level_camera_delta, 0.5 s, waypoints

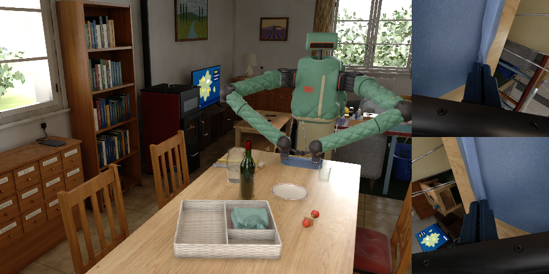R 527 782 2098, 29 65 71, -25 76 -60, 2. L 700 783 2028, 29 65 71, 25 -76 60, 2. Base. Camera 811, 0 30 95, 100 0 0

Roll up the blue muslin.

R497507493510500496498 L498506494509500496498 B500500500
